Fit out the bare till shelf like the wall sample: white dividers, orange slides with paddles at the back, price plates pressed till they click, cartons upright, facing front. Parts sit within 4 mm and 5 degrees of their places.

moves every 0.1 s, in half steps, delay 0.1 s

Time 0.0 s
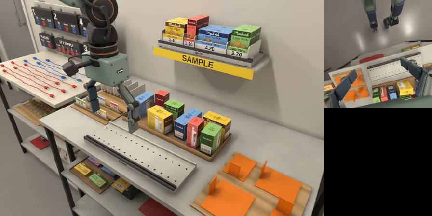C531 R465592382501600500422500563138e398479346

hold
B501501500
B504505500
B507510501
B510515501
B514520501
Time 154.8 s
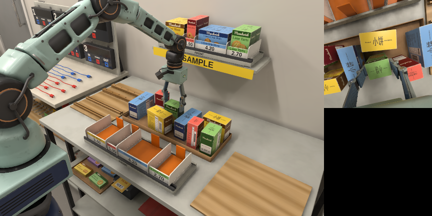C531 R510642485500600500420500559073e454530433

R500448500
R502426499
R501420496
R499424488
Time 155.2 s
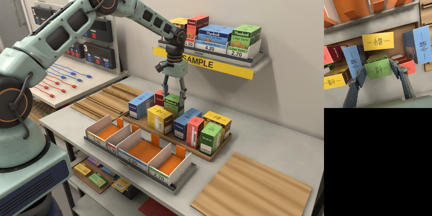C531 R510630485501600500420500559073e452522430

R498436478
R499446467
R498456457
R497466445
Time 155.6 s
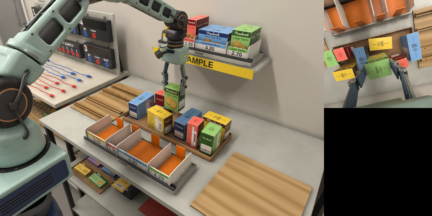C531 R510616479501600500420500559073e449512424

R498474432e483456467
R496478412
R495478393
R495476379
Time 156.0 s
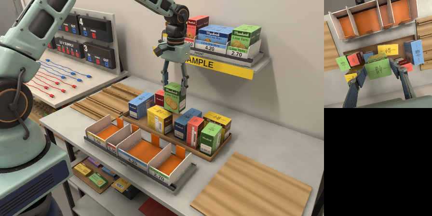C531 R510611462501600500420500560073e445501414

R494476375
R495478377
R495480379
R494484396
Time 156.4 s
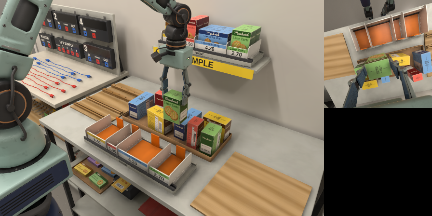C531 R509606435501600501420500560073e441489399

R495490416
R498502434
R498516449
R499532461
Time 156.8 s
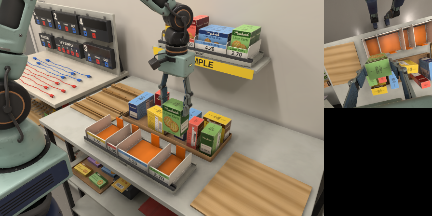C531 R508605417500600500420500560073e440486392

R498542471
R500550484
R500550492
R499538496
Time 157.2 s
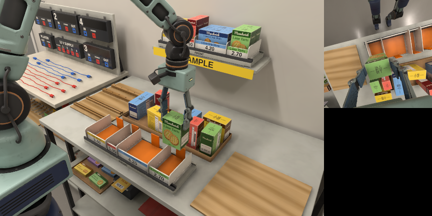C531 R508615412500600500420500560073e444489394

R499522498
R500512500
R501506502
hold
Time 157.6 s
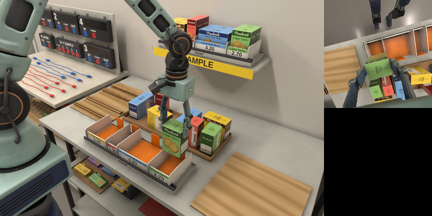C531 R508620411500600500420500560073e446490395

hold
hold
R502518499
R504538501
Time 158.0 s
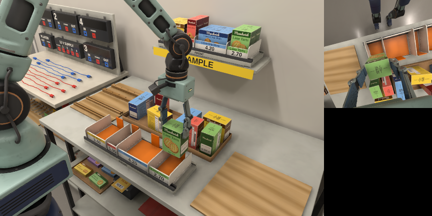C531 R508621411500600500420500560073e447491395

R503550503
R503552503e527524522
R501546502e522522519
R500536500e518518512
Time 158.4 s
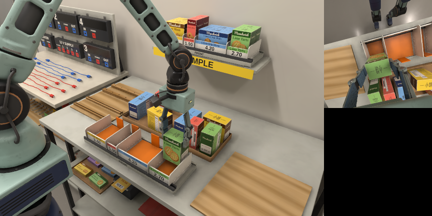C531 R509632412500600500420500560073e453496400

R500524500
R500516500
R500510500
R500506500
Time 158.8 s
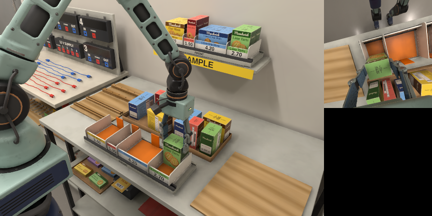C531 R509637412500600500420500560073e455498401

R500504500
hold
hold
R500500500
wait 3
R500500500500500500511
hold
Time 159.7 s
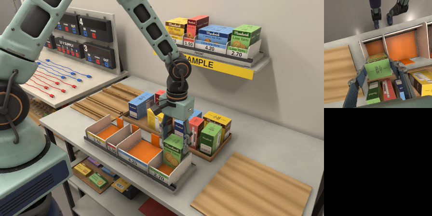C531 R509637412500600500420500560074e455498401

hold
hold
R500492500
R500474500500502500500
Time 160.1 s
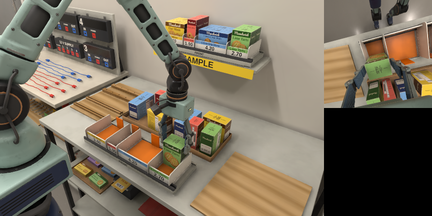C531 R509636412500600500420500560084e455498400

R501458502500508500500
R505456503500518500500
R512462507500528500500
R521470515500532500500
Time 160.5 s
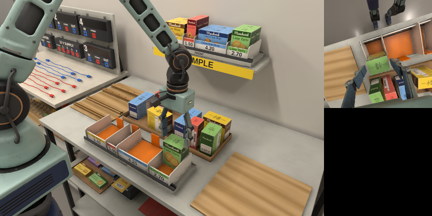C531 R510627413500600500428500569084e450494399

R531476520500536500505
R539484527500542500500
R548490532500548500500
R559496542500556500500
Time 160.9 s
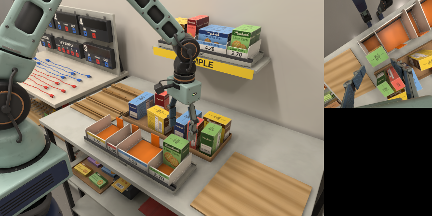C531 R518623419500600500453500588089e452498404

R565502546500564500500
R572504550500570500500
R574504550500570500500
R569504547500568500500
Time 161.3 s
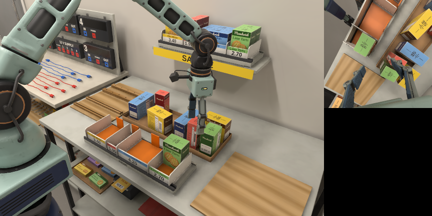C531 R533623429499600500502500600089e459511414

R561508541499560498500
R548514532499548498500
R533522522501538498500
R522530512501534498500
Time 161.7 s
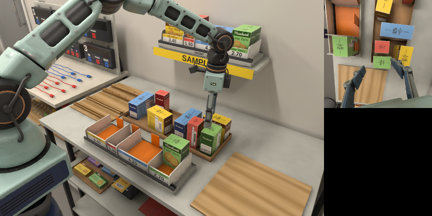C531 R543626437499600499537501593089e466523419

R513532509501530498500
R508526506502522499500
R502516501500512500500
R499510498500506500500
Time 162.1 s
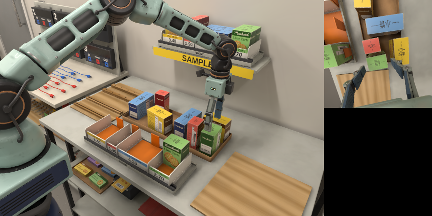C531 R546632438499600500555501584089e468528420

hold
hold
hold
R499514498499502498500
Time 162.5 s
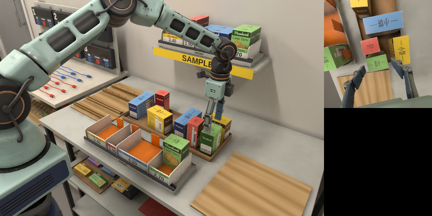C531 R546633438500600500556500583089e468528420

R498528494
R498536494e502516508
R499534498e502518508
R500526500e504514505
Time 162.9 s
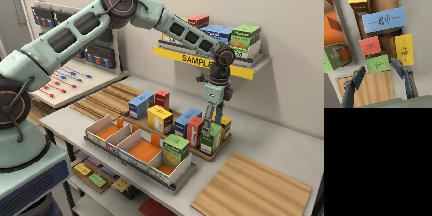C531 R545638437500600500557500582089e468531421

R500516500500500500481
R500508500
R500504500
hold
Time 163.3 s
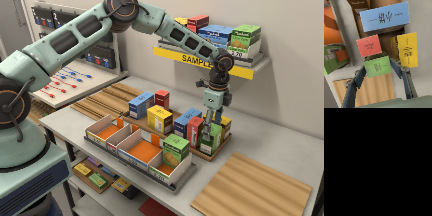C531 R545642437500600500557500582074e469532422

R500498500
R500478500
R500452500
R500420500
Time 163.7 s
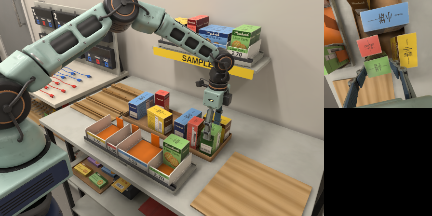C531 R545639437500600500556500583073e468529421

R500400500
R499402498
R498418499
R495432495500496500500
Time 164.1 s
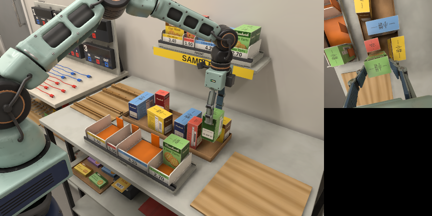C531 R545618437501600500557500582073e464520418

R487440491500492500500
R482446486500480500500
R479452483500470500500e477464486
R474458480501464502500e475464484
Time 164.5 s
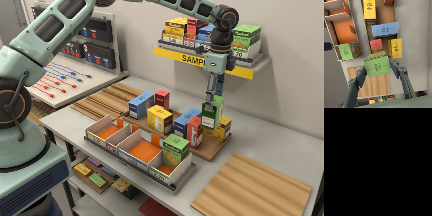C531 R542605434501600500544499590073e459511415

R469464478501464502500
R465470472500464500500
R460478468498462501500
R455484465499460502500
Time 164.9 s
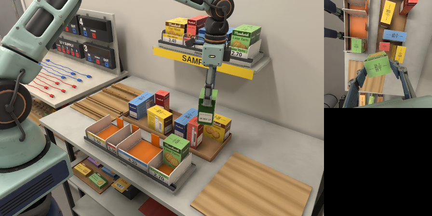C531 R535598429501600501521499598073e452502410

R450490462501458502500
R442496456500452500500
R436500449498446501500
R426502442499438502500
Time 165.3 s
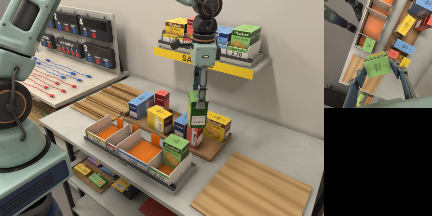C531 R524597420501600501486500599073e443491401

R422506437501434502500
R428506443501438502500
R440508455498448501500
R455520465498458501500
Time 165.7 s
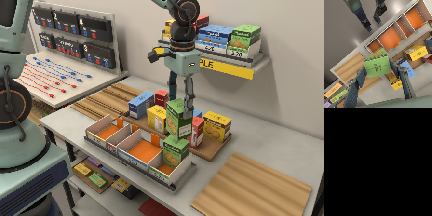C531 R508598407501600501443500582073e434483388

R468530474499464502500
R481536483499468502500
R489538491500474500500
R495530495500486500500
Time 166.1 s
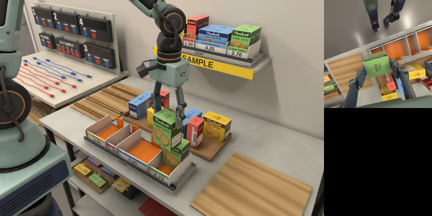C531 R502605402500600500423500564073e434482386

R498520499500494500500
R501510502
R500504500500498500500
R500502500
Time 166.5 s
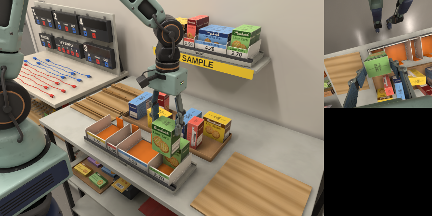C531 R501609402500600500420500560073e436483387

hold
hold
hold
R498520499499502498500
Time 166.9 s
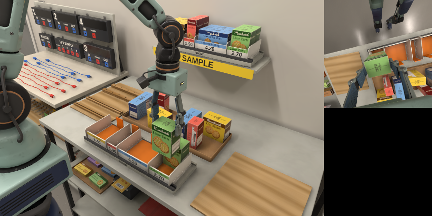C531 R501610402500600500420500559073e436483387

R497542497499502496500
R498556499499502496500
R500560500
R500562500e535526530
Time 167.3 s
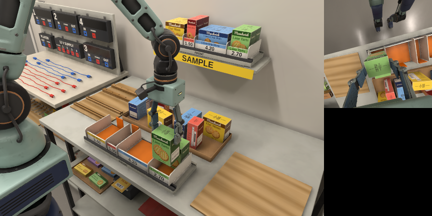C531 R501621401502600499420502560073e441487392

R500562500
R500554500
R501544502
R501532504
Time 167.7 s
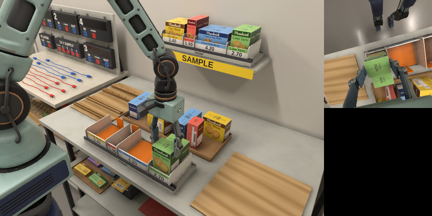C531 R501633401502600499420502560073e449492396

R502522501
R502512501
R500508500
hold
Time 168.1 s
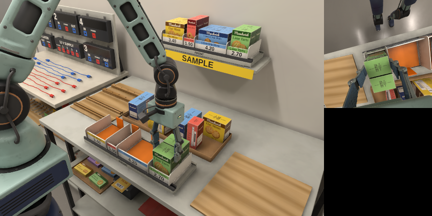C531 R501637402502600499420502560073e451494397

hold
R500502500500500500511
hold
hold
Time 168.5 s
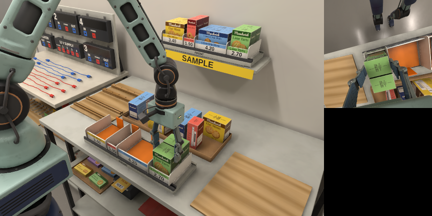C531 R501637402502600499420502560081e452494397

hold
R498496501
R498478501500498500500
R501458502500496500500
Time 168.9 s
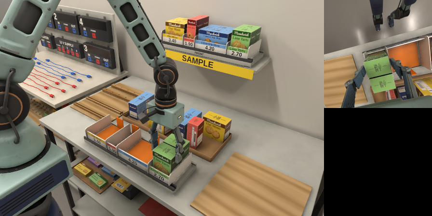C531 R501634402502600499420502560084e450493397

R499452504500490500500
R497456513500482500500
R499464527500478500500
R497472540500474500484
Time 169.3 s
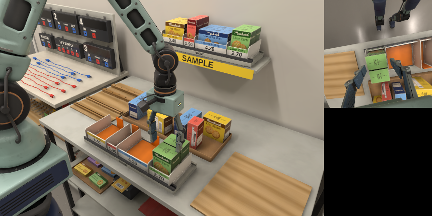C531 R501626405502600500414502550084e444489394

R495484555501470502500
R495492570501464502500
R496500588499456502500
R494504604500448500500
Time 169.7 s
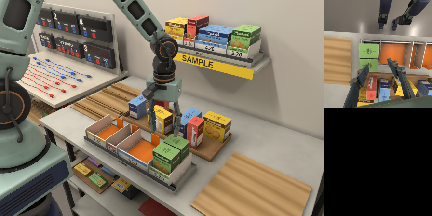C531 R500623420501600500403501524068e443490398

R493506614500442500500
R492506619501440502500e507528546
R490506621502438501500e509532547
R490506619502438501500
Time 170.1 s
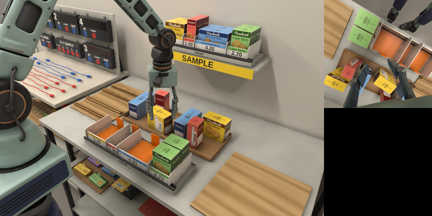C531 R497624446500600500402500479068e444496408

R493506608502444499500
R496508597502452499500
R494512576502462499500
R496520553500470500500
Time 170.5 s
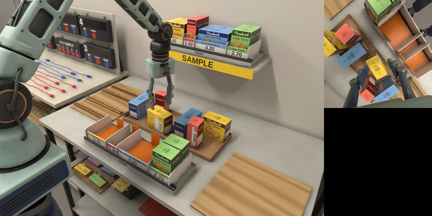C531 R495626467500600500417500444068e447504416

R497528534502476499500
R500534521502480501500
R500528508502486499500
R501520502500490500500
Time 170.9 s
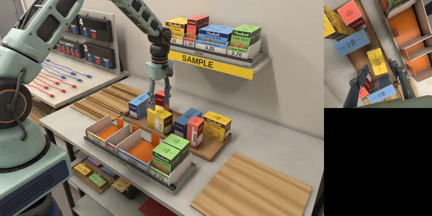C531 R495633473500600500427500431068e450509420

R498510501
R500506500
R500502500502500499500
hold
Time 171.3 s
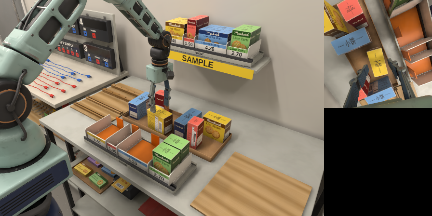C531 R495634473500600500428500430068e451510420

hold
hold
R499516502
R499530504
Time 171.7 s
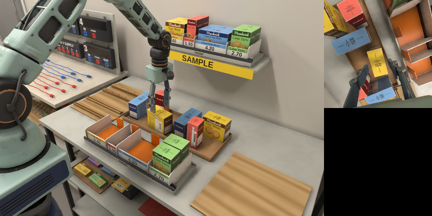C531 R495635473500600500428500430068e451511421

R499538504
R499536502
R498528501
R500518500500500500484
